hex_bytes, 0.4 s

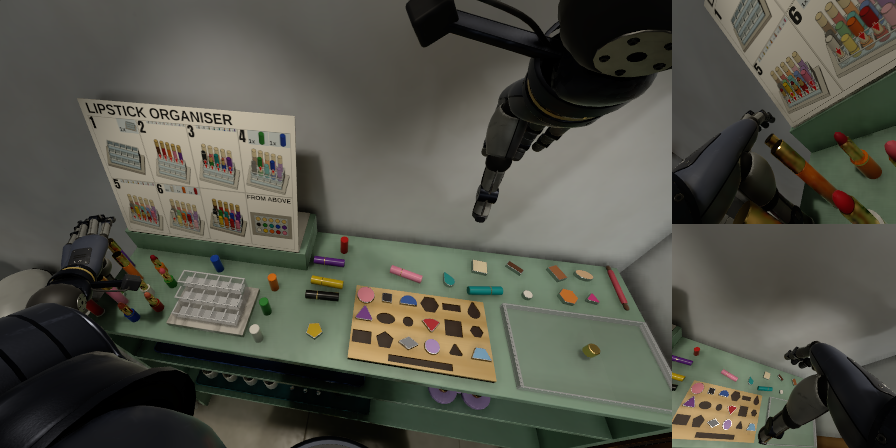R 174 228 272, 0 100 0, 41 0 91, 96, tips 15 -12 123, 21 106 124, 4 106 125, -13 107 122, -28 104 102. L -511 582 412, -24 85 46, 21 51 -83, 96, tips 14 35 107, 21 -130 107, 4 -130 108, -13 -130 104, -30 -124 85. Base. Camera 642, 0 75 66, 100 0 0

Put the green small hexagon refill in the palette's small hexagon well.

80080080080080080000080080080080080080080080080080080080080080080080A82C86C800800800000800800800800800800800800800800800800800800800800800800
